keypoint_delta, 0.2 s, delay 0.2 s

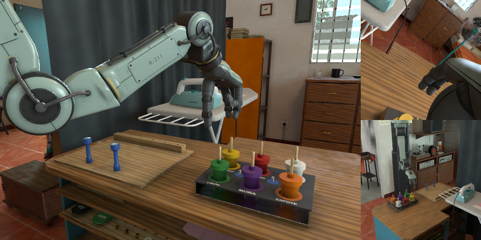R 111 158 686, 4 100 1, 70 -4 72, 94, tips 20 1 149, 30 114 150, 8 115 150, -14 48 80. Base. Camera 349, 0 23 97, 100 1 0

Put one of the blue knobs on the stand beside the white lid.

R390513519526498517466503483t500517500i500483500m500482500r500500499 B500500500
